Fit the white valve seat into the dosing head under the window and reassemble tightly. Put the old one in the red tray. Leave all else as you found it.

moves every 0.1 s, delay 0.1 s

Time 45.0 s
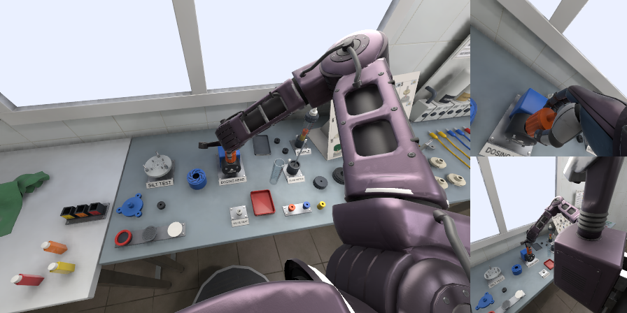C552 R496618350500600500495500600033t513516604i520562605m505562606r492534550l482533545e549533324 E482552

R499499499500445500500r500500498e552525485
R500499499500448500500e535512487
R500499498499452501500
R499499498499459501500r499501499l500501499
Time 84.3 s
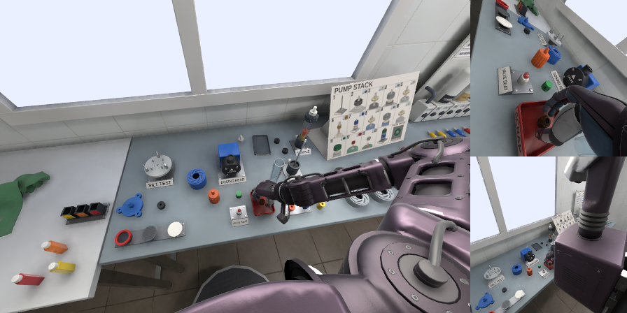C552 R524647316500600500423500564028t512519605i520559605m505560606r492535551l482534546e596563297 E482552

Rr500500502l500500501
Rl500500501
R499491500500499500500r500500501
R499475500500498500500l501500501
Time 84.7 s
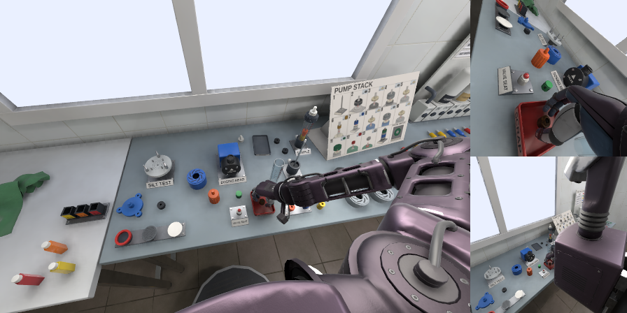C552 R524647316500600500423500564028t512519605i520559605m505560606r492534555l481533549e596563297 E482552

R498458499500494500500l501499501
R497446498500490500500
R492443496500487500500
R485448493500487500500
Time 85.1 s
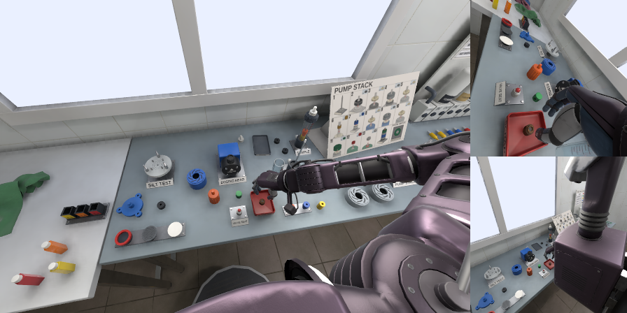C552 R524629316500600500417500556028t512519605i520559605m505560606r492534556l482533550e600555293 E482552

R477462489500488500500
R470477486500489500500
R466494485499490500500
R466510485499490500500
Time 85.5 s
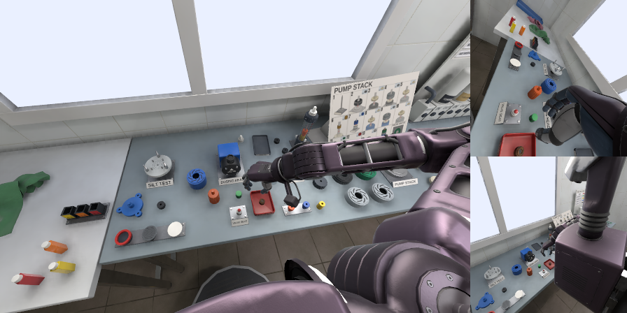C552 R514615312500600501409500541028t512519605i520559605m505560606r492534556l482533550e599550294 E482552

R471526488500490500500
R480540491500489500500
R488545494500490500500
R495542496500492500500
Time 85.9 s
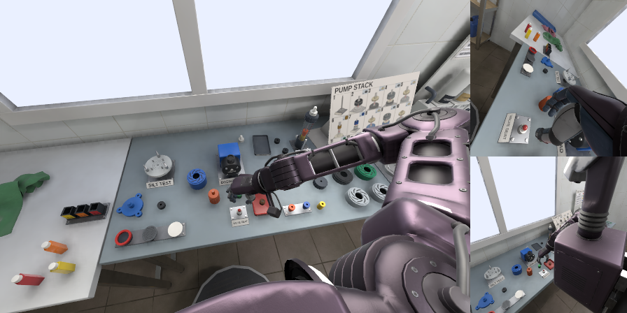C552 R504627307500600500404501527028t512519605i520559605m505560606r492534556l482533550e589555306 E482552

R498530498
R499514499500498500500
hold
hold
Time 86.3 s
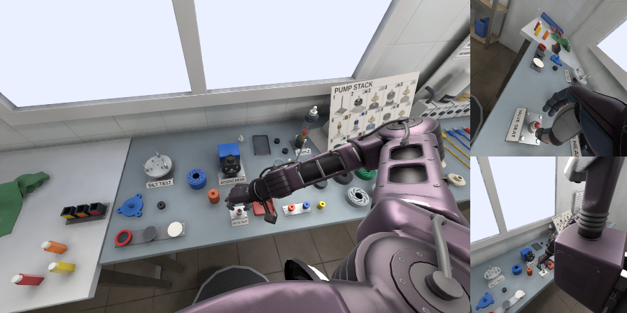C552 R503638307501600500402501521028t512519605i520559605m505560606r492534556l482533550e584562309 E482552

hold
R500509500t500498500i500502500m500501500
R500518500
R500522499500500501500
R499519500
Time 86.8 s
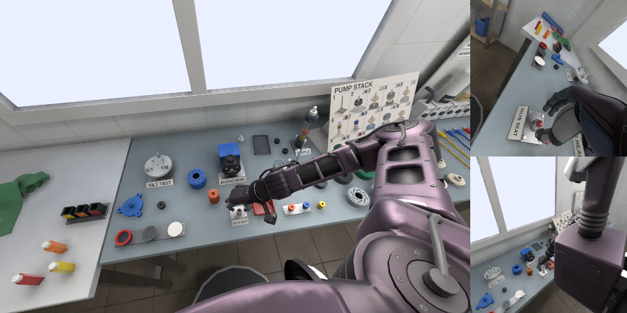C552 R503642307500600500402500521031t512517605i520561605m505561606r492534556l482533550e584566309 E482552

R499512499
R499504499501501500500
hold
hold
